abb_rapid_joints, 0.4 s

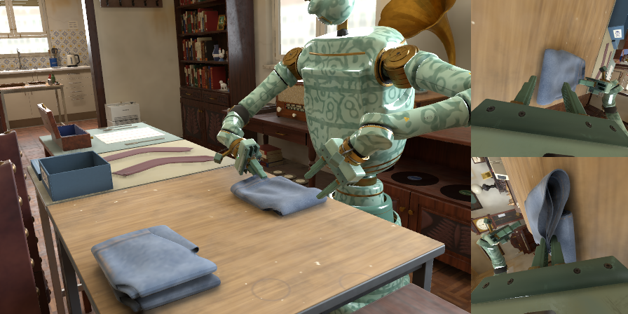R joints 57 27 -66 93 108 -49 51, 490 52 43, 2 88 -47, -1 -47 -88, 7. L joints 61 77 -64 106 129 -57 31, 495 297 88, 26 -65 -72, -1 -74 67, 51. Torso joints 235. Base. Camera 1180 1042 443, -50 -82 -27, -85 53 -4
T_ROB_R: MoveAbsJ [57.4,27.3,-66.4,93.0,107.8,-49.2,51.0], vmax, fine, tool0;
T_ROB_R: g_MoveTo 7.4;
T_ROB_L: MoveAbsJ [61.3,76.7,-63.6,105.9,129.2,-56.8,31.5], vmax, fine, tool0;
T_ROB_L: g_MoveTo 51.1;
Set_torso [234.9];
Set_base [0.0,0.0,0.0];

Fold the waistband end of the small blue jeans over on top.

T_ROB_R: MoveAbsJ [57.4,26.8,-66.6,92.7,107.5,-49.1,51.2], vmax, fine, tool0;
T_ROB_R: g_MoveTo 4.2;
Set_base [0.0,-0.1,0.0];
